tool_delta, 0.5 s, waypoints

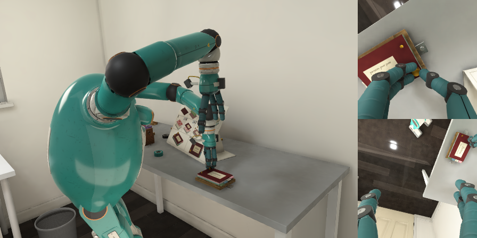R 85 214 811, 0 100 0, 46 -1 89, 126, tips 0 -75 146, 12 74 147, -12 74 147. L 103 488 1119, -1 100 0, -19 0 98, 5, tips 0 12 145, 12 -9 147, -12 -13 147. Base. Camera 539, -1 24 97, 100 6 0

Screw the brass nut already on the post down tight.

R500500500i500500500m500500500 L500500500500500500495t500483491i500514493m500517492
